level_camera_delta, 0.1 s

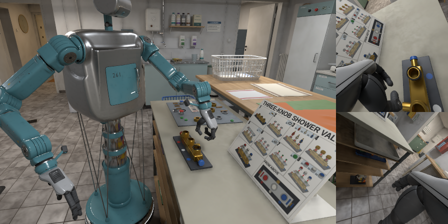R -333 539 520, 0 100 0, 81 0 -59, 96, tips 15 -12 123, 21 106 124, 4 106 125. L 166 444 832, -26 95 18, -71 -31 63, 7, tips 18 -31 107, 18 -62 108, 7 -44 74. Base. Camera 1337, 0 36 93, 100 -1 0

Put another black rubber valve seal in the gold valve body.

L536501541495512501501t500500500i501500500m500500500 B500500500
